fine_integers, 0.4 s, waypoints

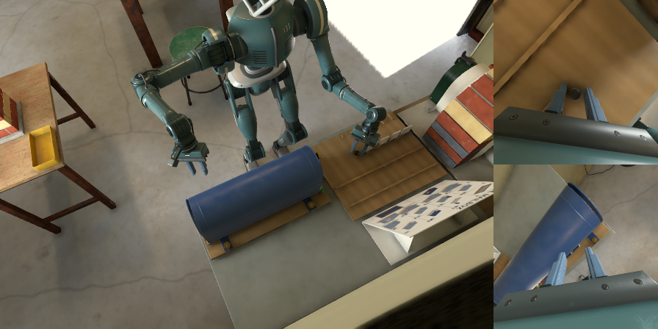R 473 -473 1067, 29 0 -96, -53 -83 -16, 36. L 544 211 778, 19 -32 -93, -86 -50 0, 33. Base. Camera 1036 -450 2023, -47 13 -87, 41 91 -9
47260,-47322,106718,-29030,8727,-4266,3581,54450,21144,77799,25240,-14508,4850,3300,0,0,0

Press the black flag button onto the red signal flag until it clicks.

47271,-47336,106680,-29031,8746,-4213,3581,54451,21148,77836,25217,-14552,4958,900,5,-4,-7
